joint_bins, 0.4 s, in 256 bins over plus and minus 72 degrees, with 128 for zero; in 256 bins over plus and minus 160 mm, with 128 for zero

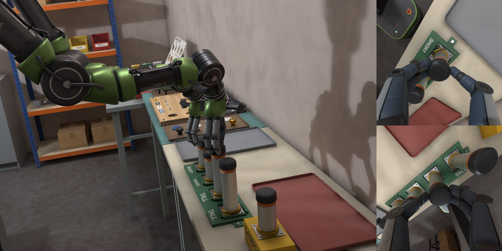R joints -17 28 63 25 -70 129, 627 -17 998, -7 -11 -99, -42 -90 13, 36, tips 0 -27 145, 12 27 146, -12 25 146. L joints -10 17 71 -31 -65 -123, 604 178 946, -5 -2 -100, 77 64 -5, 35, tips 0 27 145, 12 -25 146, -12 -26 146. Torso joints 833. Base. Camera 500 -1073 1439, 5 94 -33, 99 -9 -10

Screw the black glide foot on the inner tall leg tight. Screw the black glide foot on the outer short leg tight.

125 126 130 104 137 174 41 128 128 128 128 128 128 128 128 128 133 125 132 156 141 77 41 128 128 128 128 128 128 128 128 128 128 128 128 128
